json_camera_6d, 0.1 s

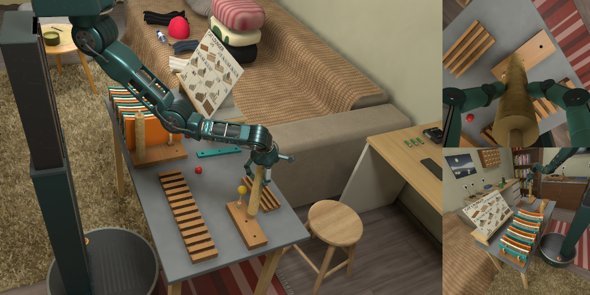R 140 108 1394, -9 74 66, -69 43 -57, 32, tips 0 -25 151, 20 12 151, -22 13 151. Base. Camera 2014, 11 -74 -66
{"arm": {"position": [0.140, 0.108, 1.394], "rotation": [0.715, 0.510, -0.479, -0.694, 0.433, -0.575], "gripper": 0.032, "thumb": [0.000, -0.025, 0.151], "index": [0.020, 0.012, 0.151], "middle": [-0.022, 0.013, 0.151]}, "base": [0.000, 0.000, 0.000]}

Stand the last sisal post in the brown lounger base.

{"arm": {"position": [0.153, 0.061, 1.408], "rotation": [0.792, 0.433, -0.430, -0.608, 0.500, -0.616], "gripper": 0.018, "thumb": [0.000, -0.002, 0.140], "index": [-0.006, -0.003, 0.135], "middle": [0.006, -0.004, 0.134]}, "base": [0.000, 0.000, 0.000]}
